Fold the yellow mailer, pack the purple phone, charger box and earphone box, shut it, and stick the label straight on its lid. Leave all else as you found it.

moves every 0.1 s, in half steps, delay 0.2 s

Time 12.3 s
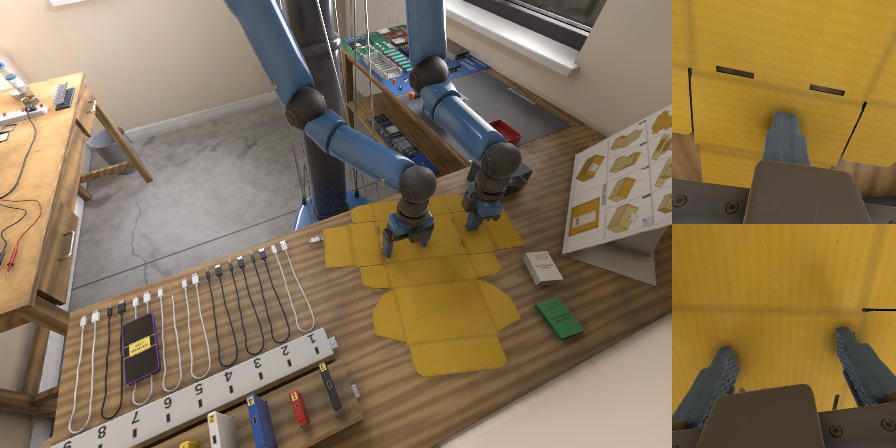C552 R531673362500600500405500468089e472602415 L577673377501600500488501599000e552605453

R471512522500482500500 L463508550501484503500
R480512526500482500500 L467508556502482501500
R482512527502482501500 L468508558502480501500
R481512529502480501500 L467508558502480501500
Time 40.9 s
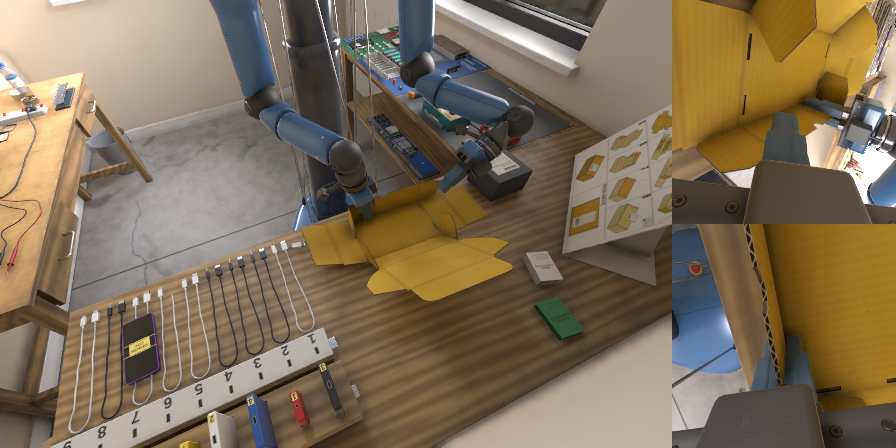C552 R511671390523597508536499407007e442611443 L559652402427562470442421478000e545611480

L482552531
L499552502502502501500
L516540478
L524526465
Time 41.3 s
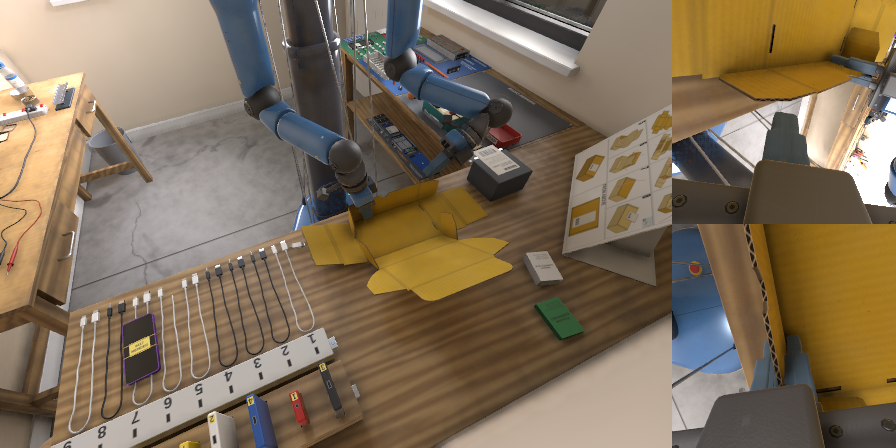C552 R511671390523597507536499407007e442611443 L554661415427561471443421478000e541611485

L517516455
L505512452
L490506452
L479502452
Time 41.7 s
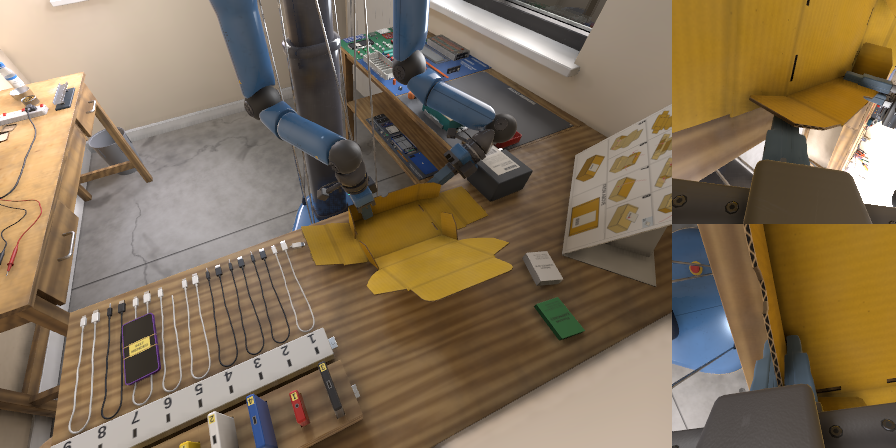C552 R511671390523597508536499407007e442611443 L558666407426561472443421478000e548611478

L477500451504504502500
L481500448506508502500
L475502457506510501500
L464502472508510501500
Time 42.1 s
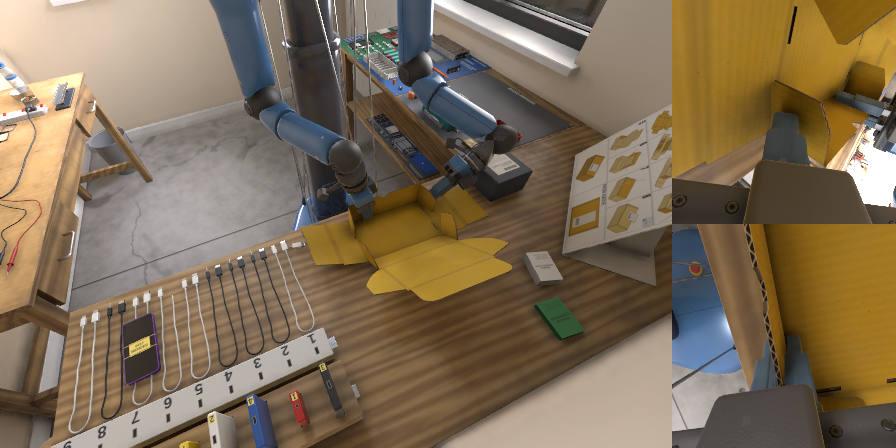C552 R511671390523597507536499407007e442611443 L554667397425561475443421478000e552610471

R495516502 L458502486508510501500
L455500498508508501500
L453496513506506502500
L460494522
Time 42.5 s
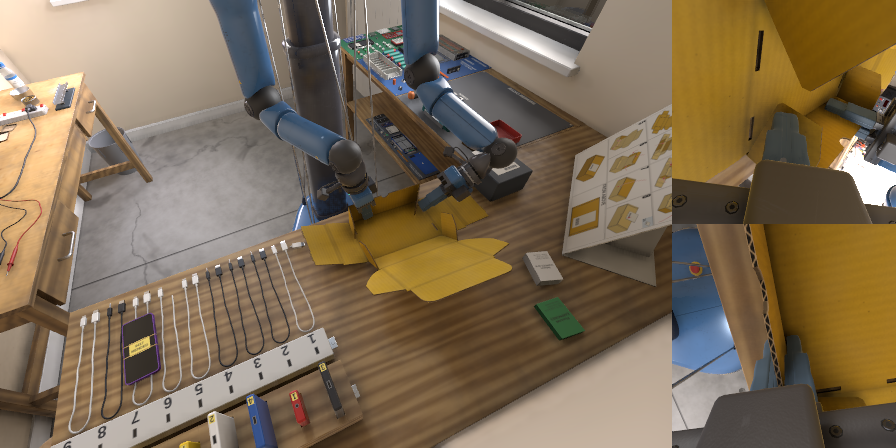C552 R511671390523597507536499407007e442611443 L546667392423562484442422478000e552609467

L493492501498496499500
L531488474494490499537
L556470472500480504500
L567452485513470510540
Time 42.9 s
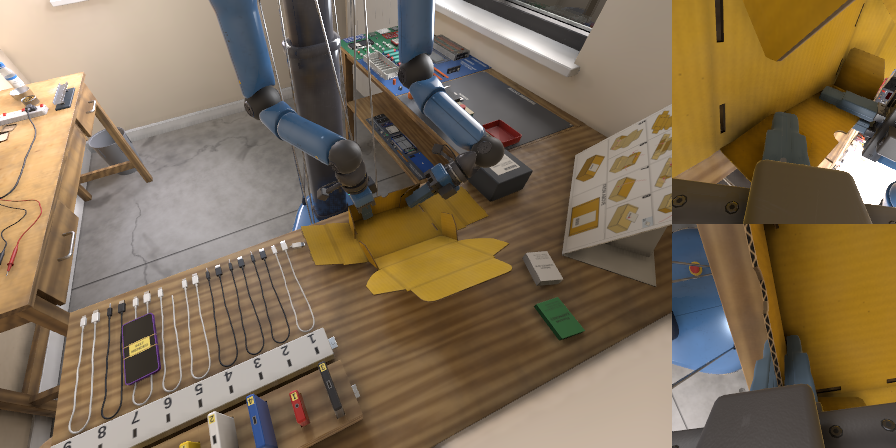C552 R511671390523597507536499407007e442611443 L542665393423562484442422478000e550609469

L560432497527462518540
L545422502537456525540
L522444494546458529540
L503476482556462533540
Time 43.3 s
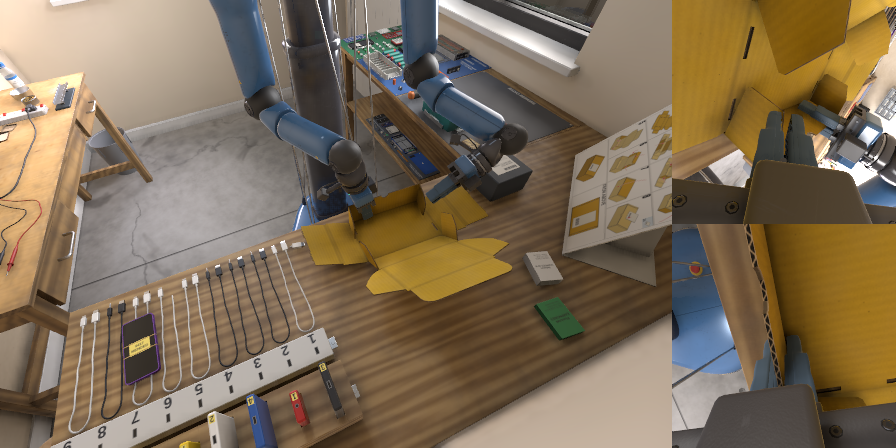C552 R511671390523597507536499407007e442611443 L555653391423557472458421454022e553609470

L492492468559464536532
L487494460559464536527
L484496461559466536500
L482496462559464536505
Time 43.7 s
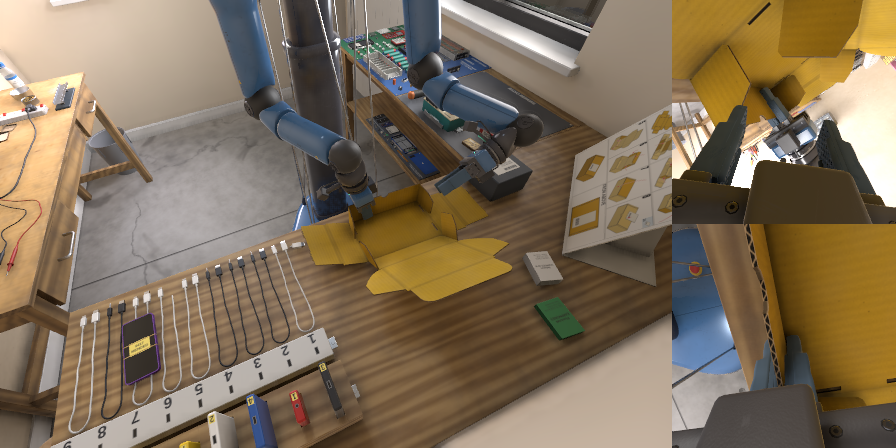C552 R511671390523597507536499407007e442611443 L556647386418549471495443418079e556608465

L481498463559464534500
L483500469557466533500
L491500481536478522500
L497500492
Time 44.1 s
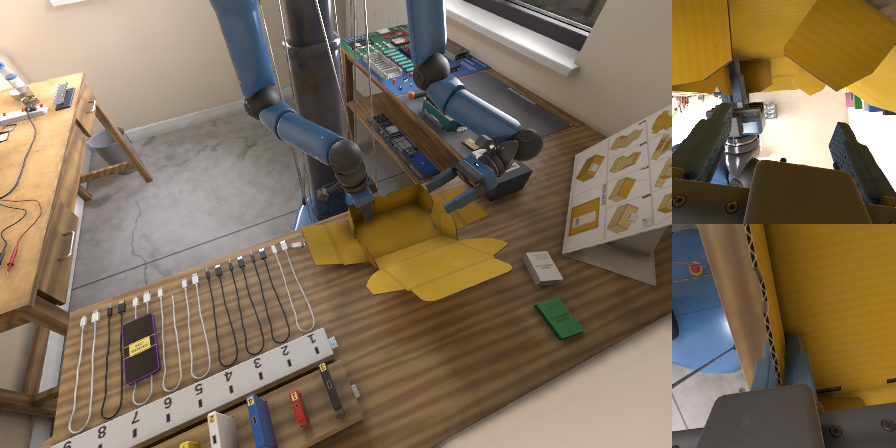C552 R511671390523597507536499407007e442611443 L552646378414540468529488405090e558607461

hold
hold
L509510480498500506500
L517522461495500511500
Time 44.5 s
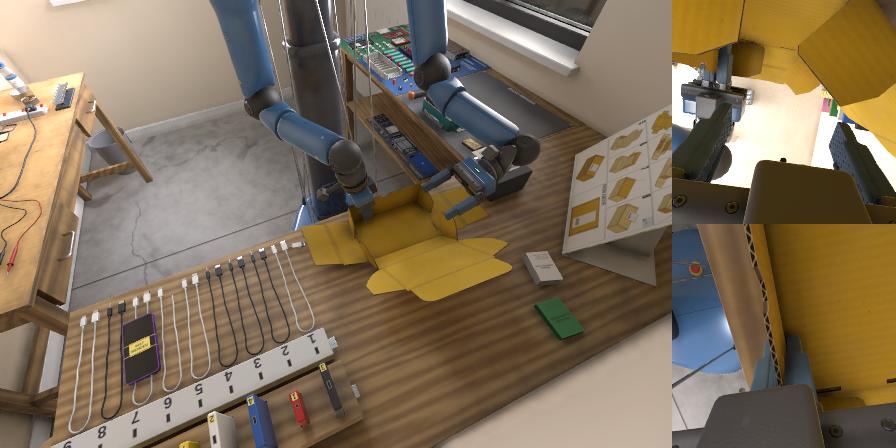C552 R511671390523597507536499407007e442611443 L551646377413537467536500407090e558606461

L513534469496500509500
L504540491
L494528515
L487510529
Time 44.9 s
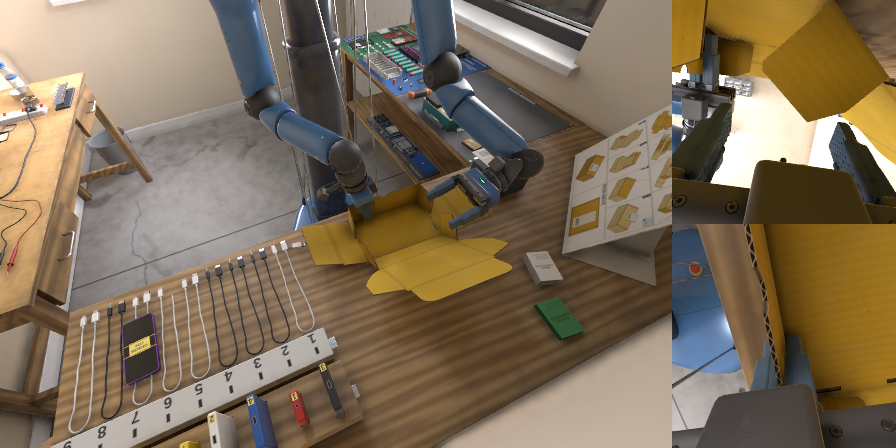C552 R511671390523597508536499407007e442611443 L553652372411531466536500407090e564602452

L483504539498500499500
L481504544496500498500
L482506542496500498500
L486508533496500498500
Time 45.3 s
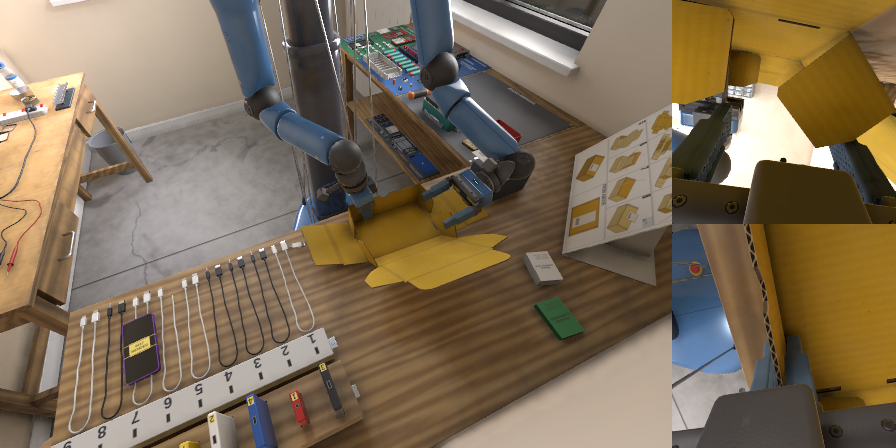C552 R511671390523597507536499407007e442611443 L551653379411531465536497407090e559606461

L491510516
R495516502503500499512 L496512505
R497514501
R500512500504500502519
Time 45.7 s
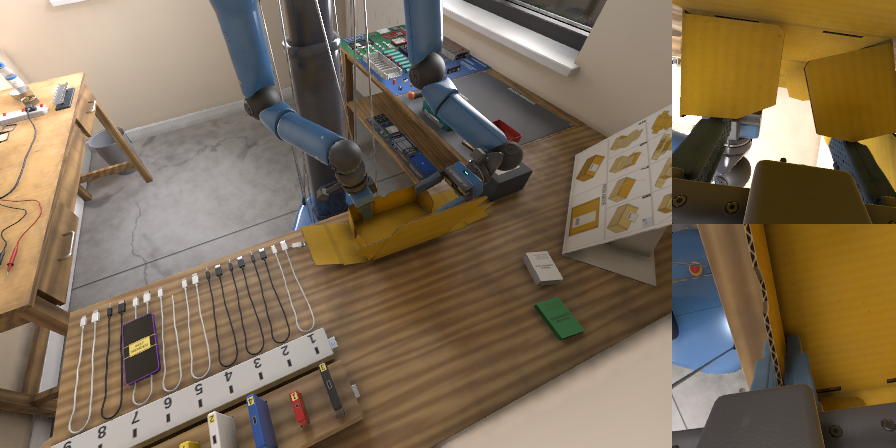C552 R511671390523597507536499407007e442611443 L548654385412531464536493407090e556608465

R500508500
R503490497503500499500
R502446496502500496500
R497410497502500494494
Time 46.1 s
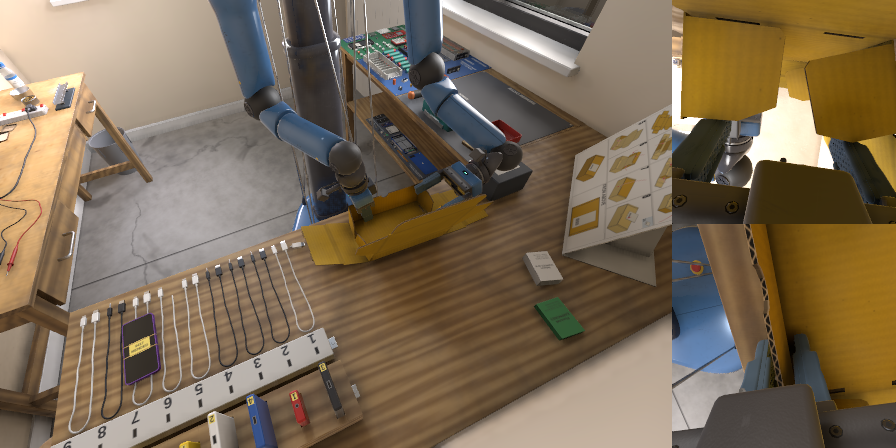C552 R510672390522597508536500407026e442611442 L548654385412531464536493407090e556608466

R489414495507506494500
R478436495515518491487
R447470501527538488500
R416502508539556484496
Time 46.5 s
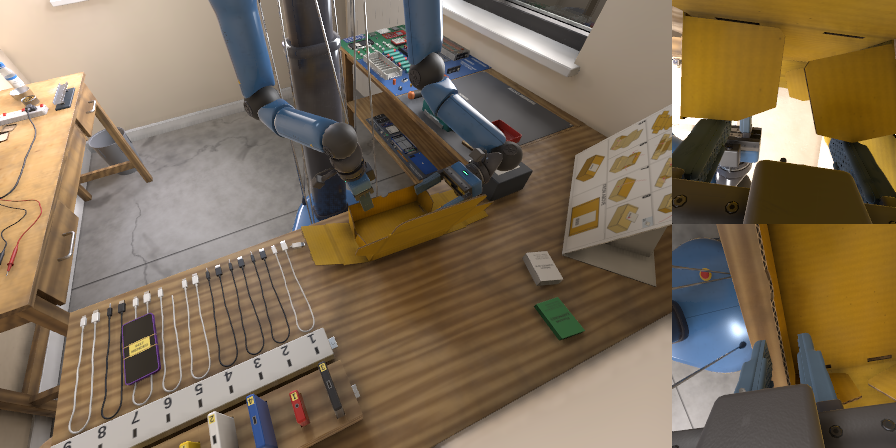C552 R509655390527596511532501405014e442611443 L548654385412530464536493407090e556608466

R403518502545564482500
R401522492545564482500
R405530479544564484500
R407538464542564483492
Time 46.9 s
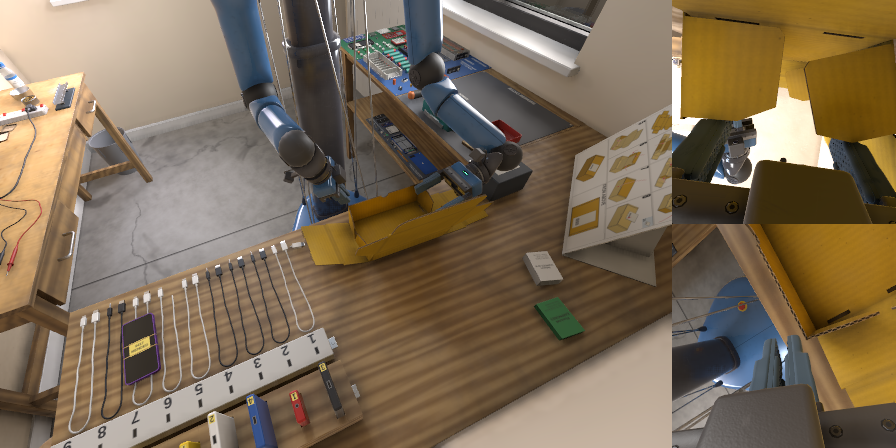C552 R491655390546586522493529404008e440610453 L548654385412531464536493407090e556608466

R410544457542564483500
R415546455544564484500
R444536452539556486500
R479520452531544489500
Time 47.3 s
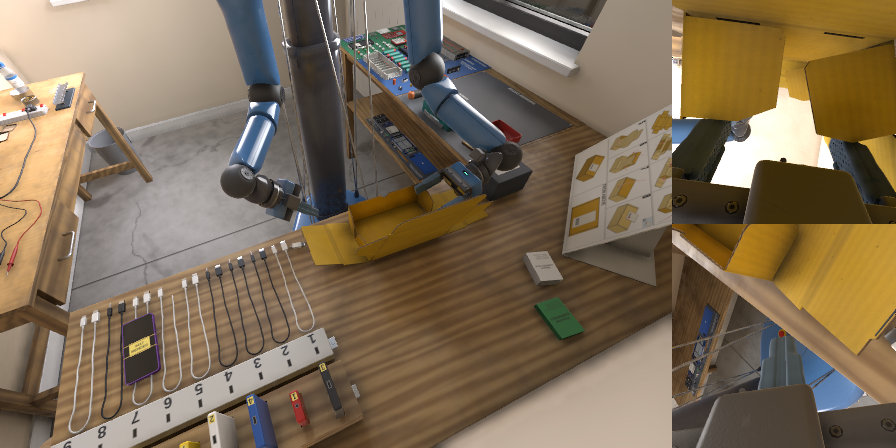C552 R470663383569570520458560432000e444611447 L548654385412530464536493407090e556608466

R511506433519526495500
R533498414
R528496434
R512500472
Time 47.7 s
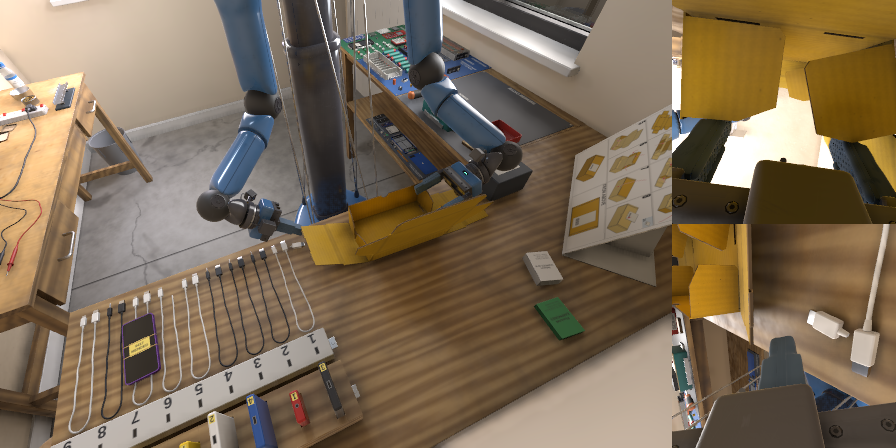C552 R467667370578561512448574459000e441611435 L548654385412531464536493407090e556608466

hold
hold
R521492481
R541484465
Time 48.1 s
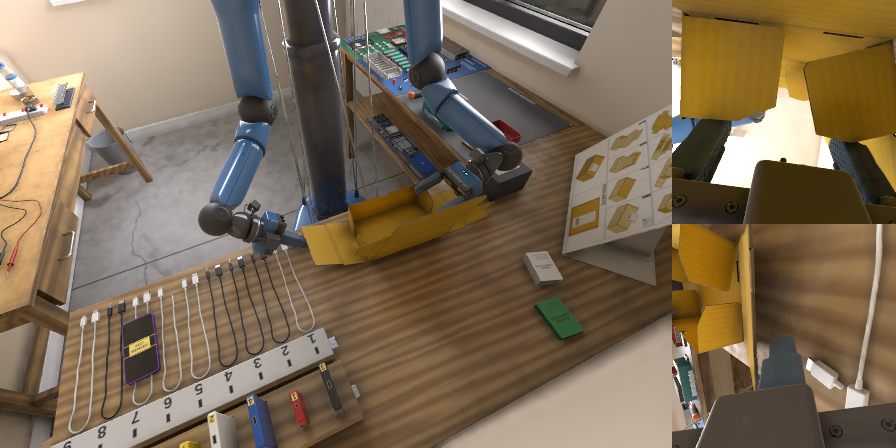C552 R470666364578562512447574458000e441611432 L548654385412531464536493407090e556608466

R544472473
R540464493501500498522
R537456505502498496500
R536450511502498496540
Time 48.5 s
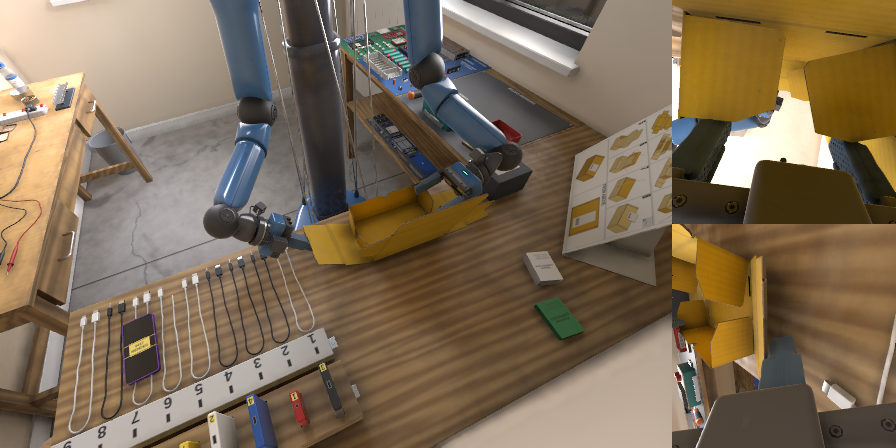C552 R477662359578562512447574458000e441610430 L548654385412531464536493407090e556608466

R543458512503498493540
R552470511506496487540
R556484511506496485531
R558494512504498486500
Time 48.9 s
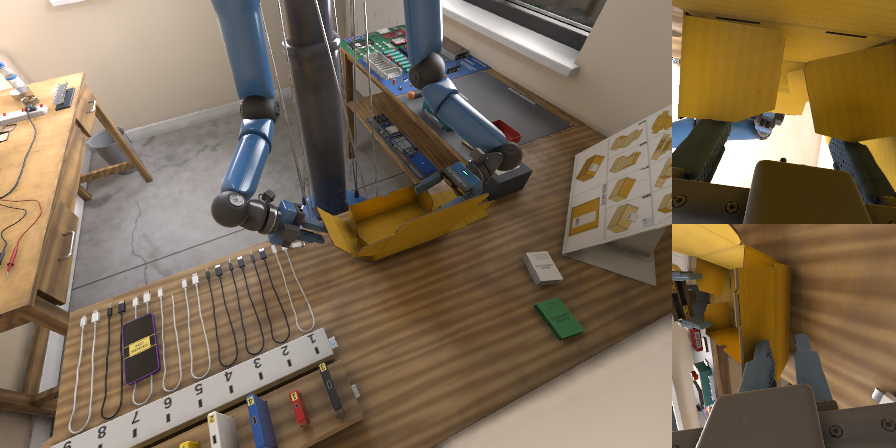C552 R486652361580558515452577459036e443611432 L548654385412530464536493407090e556608465

R555494515500500496500
R550496515495502507500 L498510499504500502494
R548504514491504516500
R546512513489506519500 L499510502506500501489
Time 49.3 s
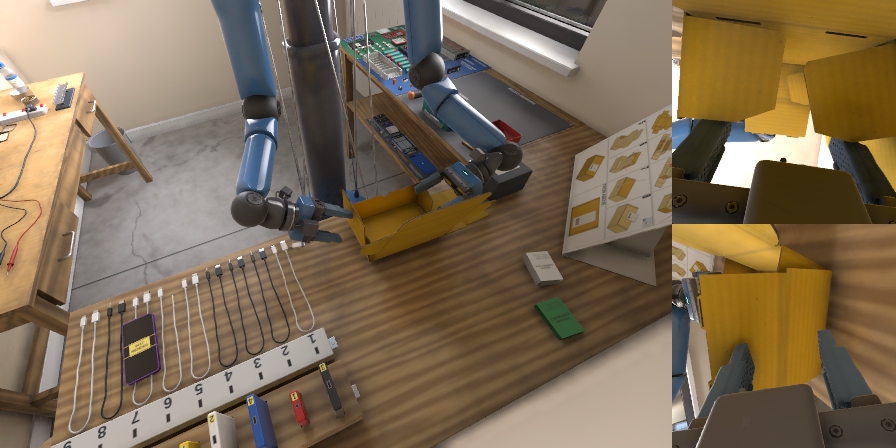C552 R499650365583553517456580459059e443611435 L548654385412530464536493407090e556608465

R539526510485508524500 L498512504
R533536505484510528500 L497512507507500503483
R523540501481512529500 L499510508507498503500
R512540497477514529490 L499508508507500503500
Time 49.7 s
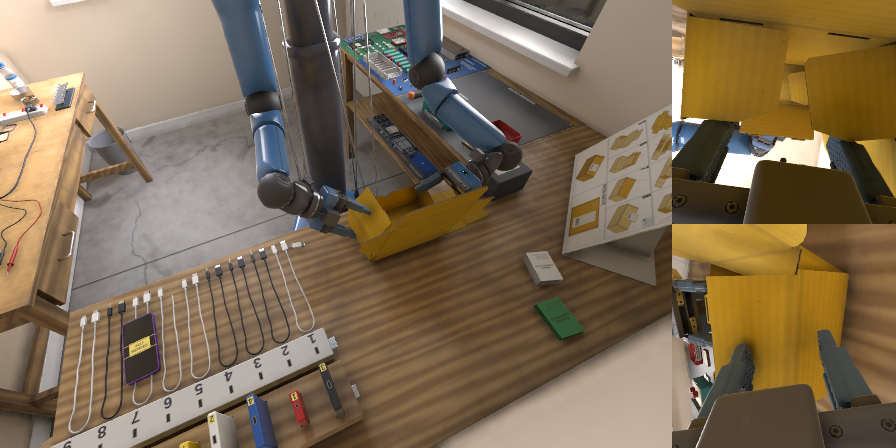C552 R507654368573568507442567455059e443611441 L548655385412531464536495407073e556608466

R506534492472516529500 L497508507506500502500
R504526486470516529484 L498508506504500500500
R502524486470516530500
R499526487470518530480 L497508503502500501500
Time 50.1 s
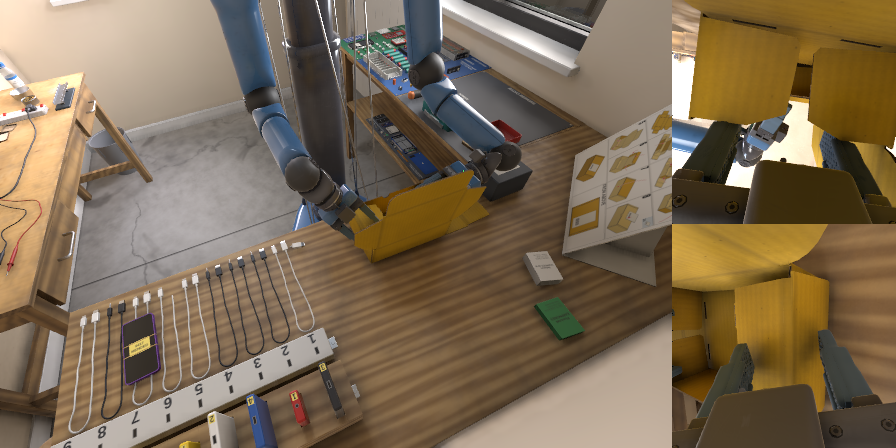C552 R510661367556581485424544452060e440611446 L548655386411530465537499407072e555608466

R497532486470520530500
R497534486472520529476
R497522492481516520500 L499508502
R495506496491510511490
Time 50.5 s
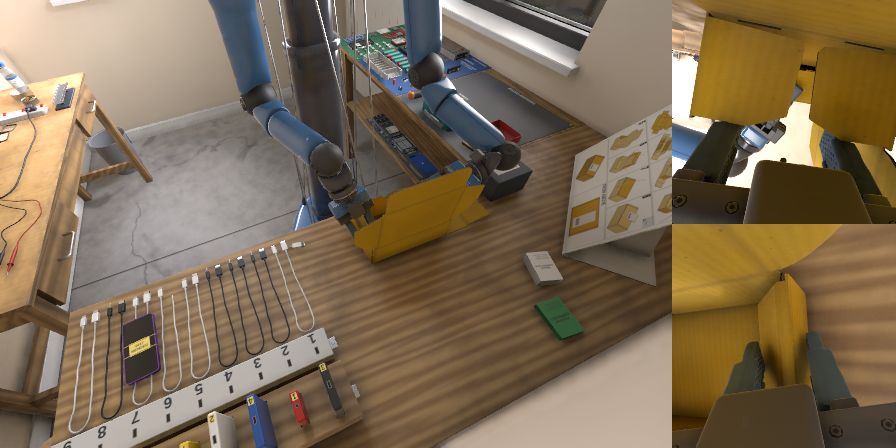C552 R510667364533585460411514457033e438611447 L548655387411530465537500407072e555608466

R485504494496506509490
R478502491497508512490
R482502492497506512490
R488502493499502508490
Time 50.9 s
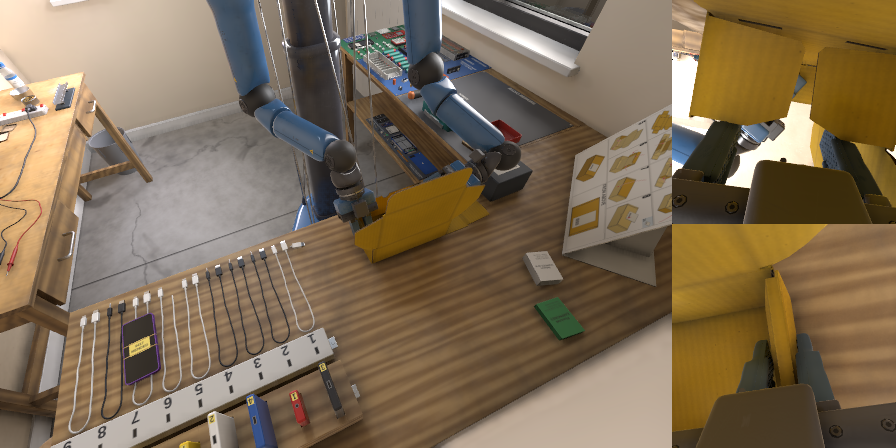C552 R509668363524584452408504462021e438611447 L548655387411530465537500407072e555608466

R492504494500502504490
R493504495500502504491
hold
R493504495500502504492
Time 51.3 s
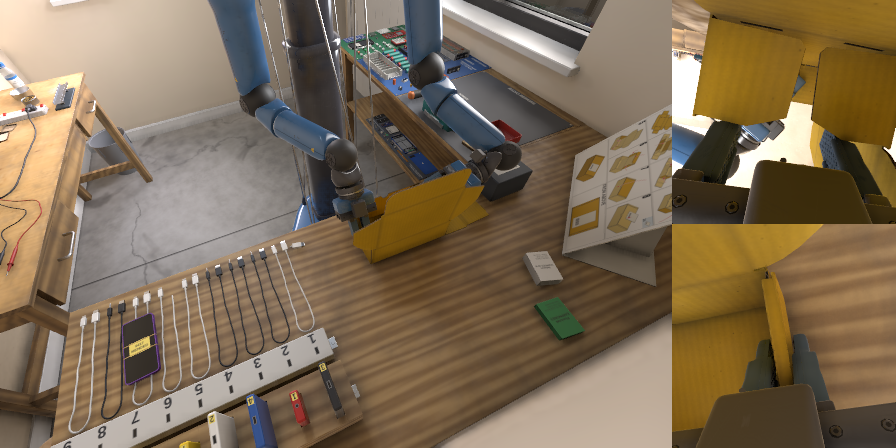C552 R508667363521584451407502463017e438611447 L548655387411530465537500407072e555608466

R495502496500502504492
R495500496501502503492
hold
hold
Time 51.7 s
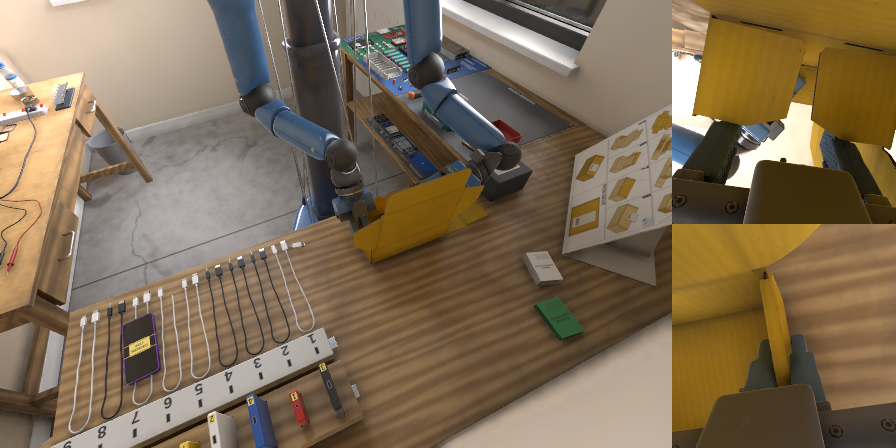C552 R507667363520585451407501463015e438611447 L548655387411530465536500407072e555608466

hold
R497508497
R497514497
R497524497501502503500
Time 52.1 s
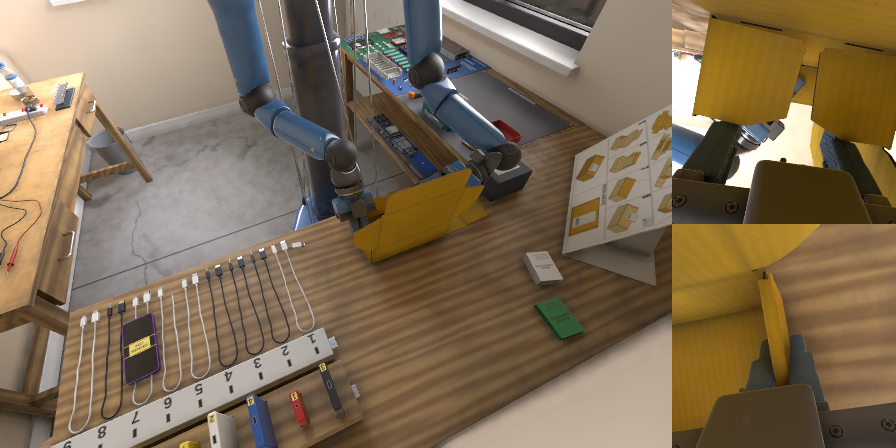C552 R507667362521584451407501463013e438611446 L548655387411530465536500407072e555608466

R496534498
R494542498
R494548498
hold
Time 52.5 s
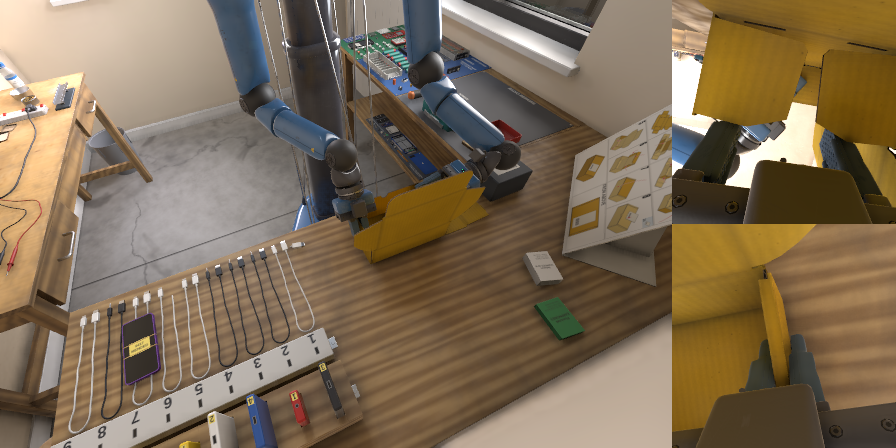C552 R507668362521584450407501463014e438611446 L548655387411530465536500407072e556608466

hold
hold
R496526498 L501490492500496500500
R496520498 L505472489495496496484
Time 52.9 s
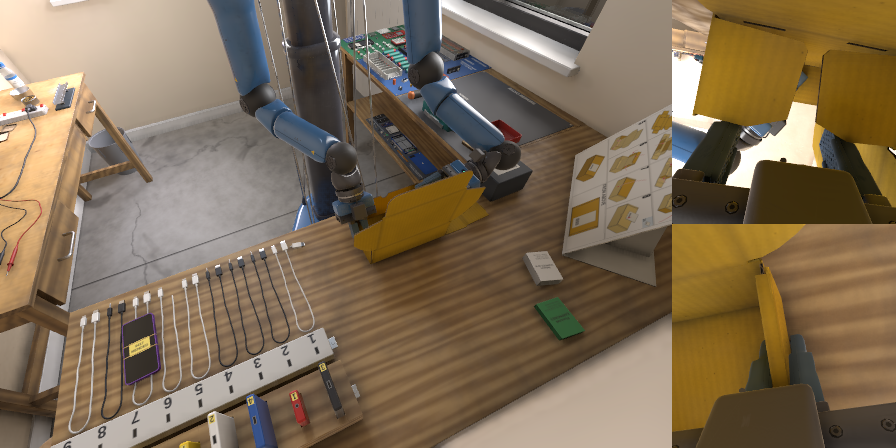C552 R507670362520584450407500463013e438611446 L548655387411530465536500407072e555608466

L516466494477508482500
L530472506459520469467
L553478518448528460500
L573484527443532456471
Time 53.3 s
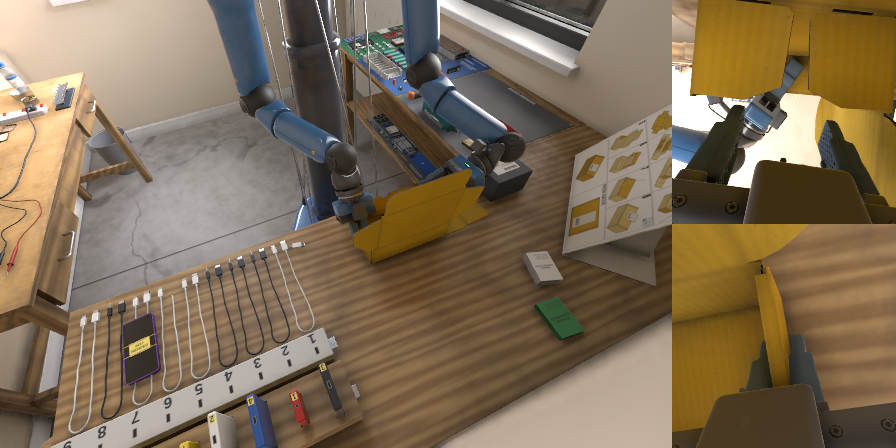C552 R507670362520584450407500463013e438611446 L551649387414536465530480407055e554609469

L584488532441534455500
L585494534443534456489
L583502534444534454500
L581510530442532453492
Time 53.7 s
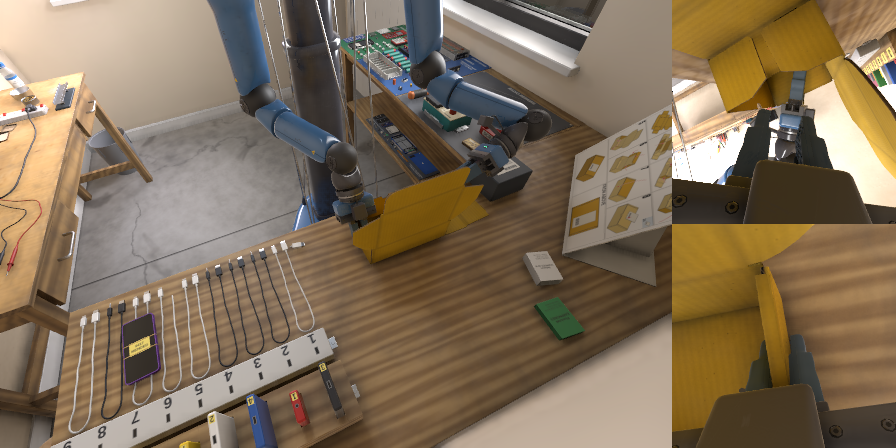C552 R507670362520584450407500463013e438611446 L569646395420549466493436423015e558608469

L581520530441532455500
L578526531444534454495
L565524526444534454500
R496518498503502499500 L551522518445532457500
